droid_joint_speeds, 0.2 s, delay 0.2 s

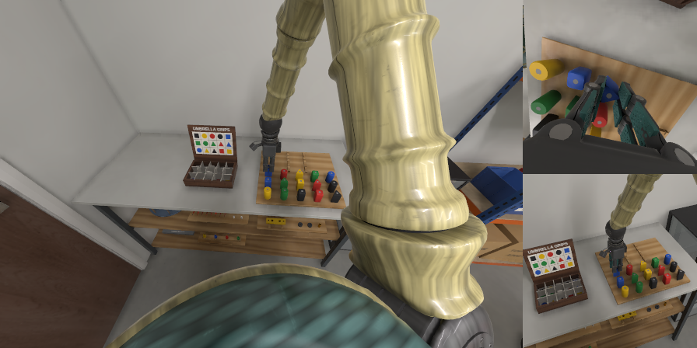R joints 142 6 -6 115 -1 -26 111, 662 -310 95, 0 0 -100, 88 -47 0, 24. Torso joints 612. Base. Head -24 46. Camera 124 -33 662, 64 -28 -72, -41 -91 0

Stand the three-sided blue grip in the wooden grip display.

[0.04, -0.23, 0.17, -0.19, 0.16, -0.25, 0.13, 0.84, 0.000, 0.000, 0.000, 0.00, 0.00, 0.00]
